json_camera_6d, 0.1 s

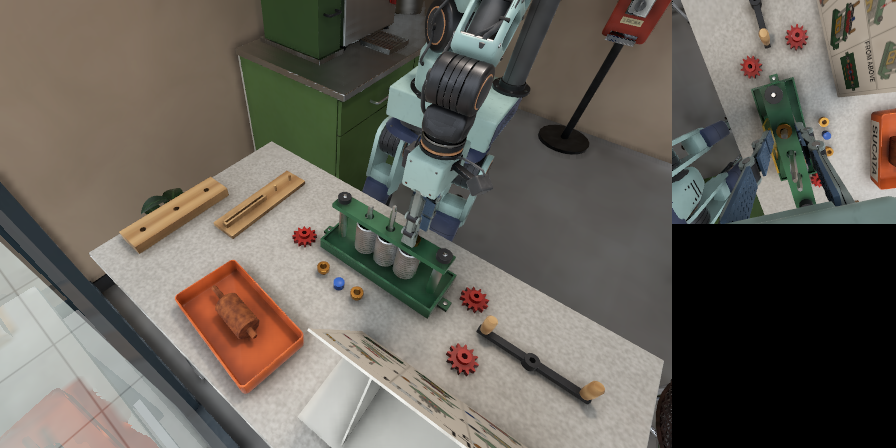R 152 7 670, -2 67 74, -64 56 -53, 40. Base. Camera 671, 2 -67 -75
{"arm": {"position": [0.152, 0.007, 0.670], "rotation": [0.771, 0.484, -0.413, -0.636, 0.561, -0.530], "gripper": 0.040}, "base": [0.000, 0.000, 0.000]}

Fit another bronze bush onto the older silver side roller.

{"arm": {"position": [0.147, -0.012, 0.649], "rotation": [0.771, 0.485, -0.413, -0.637, 0.561, -0.529], "gripper": 0.040}, "base": [0.000, 0.000, 0.000]}
